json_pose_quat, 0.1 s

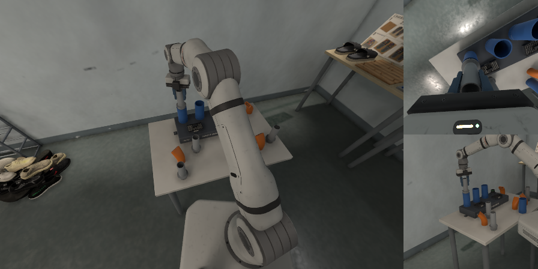R 651 310 231, -1 0 -100, -8 -100 0, 36. Base. Camera -1 155 753, 62 4 -79, 6 -100 0
{"arm": {"position": [0.651, 0.310, 0.231], "rotation": [0.001, 0.999, -0.041, -0.005], "gripper": 0.036}, "base": [0.000, 0.000, 0.000]}

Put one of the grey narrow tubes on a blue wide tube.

{"arm": {"position": [0.652, 0.310, 0.226], "rotation": [0.001, 0.999, -0.040, -0.005], "gripper": 0.026}}
